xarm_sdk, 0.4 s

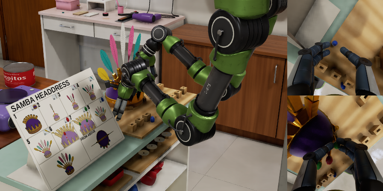R 589 -319 109, 9 -17 -98, -78 -62 3, 6, tips 0 -11 144, 12 11 146, -12 15 146. L 594 -53 66, 32 13 -94, 39 -92 0, 24, tips 0 21 145, 12 -20 147, -12 -20 146. Base. Camera -159 1366 816, 38 -84 -39, -91 -41 0
right.set_servo_cartesian([589.5, -319.4, 109.3, 178.0, -10.6, -51.4])
right.set_gripper_position(43)
right.move_thumb(0.0, -10.5, 144.3)
right.move_index(11.5, 11.0, 145.6)
right.move_middle(-11.5, 15.0, 146.3)
left.set_servo_cartesian([594.0, -52.6, 66.0, 179.8, -20.0, 23.2])
left.set_gripper_position(165)
left.move_thumb(0.0, 21.4, 145.3)
left.move_index(11.5, -20.3, 146.5)
left.move_middle(-11.5, -20.0, 146.3)
base.move(0.0, 0.0, 0.0)

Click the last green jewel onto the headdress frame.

right.set_servo_cartesian([588.9, -319.2, 98.9, 177.9, -10.4, -51.3])
right.set_gripper_position(0)
right.move_thumb(0.0, 9.7, 133.5)
right.move_index(11.5, -4.2, 139.1)
right.move_middle(-11.5, -5.9, 137.4)
left.set_servo_cartesian([594.3, -52.5, 65.6, 179.9, -19.9, 23.2])
left.set_gripper_position(166)
left.move_thumb(0.0, 21.5, 145.2)
left.move_index(11.5, -20.3, 146.7)
left.move_middle(-11.5, -20.6, 146.3)
base.move(0.1, 0.0, 0.0)
